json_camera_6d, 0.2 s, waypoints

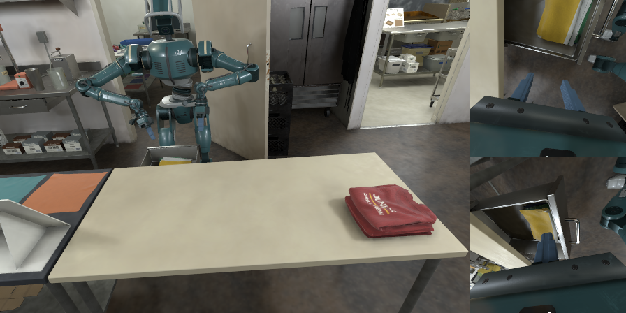R -475 -110 1530, 41 90 15, 6 -19 98, 0. L -183 -157 1430, -3 94 34, -2 -34 94, 55. Base. Camera 1524, -5 -85 -53
{"right": {"position": [-0.475, -0.110, 1.530], "rotation": [-0.911, 0.392, 0.130, 0.059, -0.188, 0.980], "gripper": 0.000}, "left": {"position": [-0.183, -0.157, 1.430], "rotation": [-0.999, -0.019, -0.029, -0.021, -0.343, 0.939], "gripper": 0.055}, "base": [0.000, 0.000, 0.000]}

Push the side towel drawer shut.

{"right": {"position": [-0.476, -0.111, 1.563], "rotation": [-0.893, 0.434, 0.119, 0.092, -0.083, 0.992], "gripper": 0.000}, "left": {"position": [-0.156, -0.183, 1.440], "rotation": [-0.999, -0.018, -0.026, -0.019, -0.318, 0.948], "gripper": 0.058}, "base": [0.000, 0.000, 0.000]}
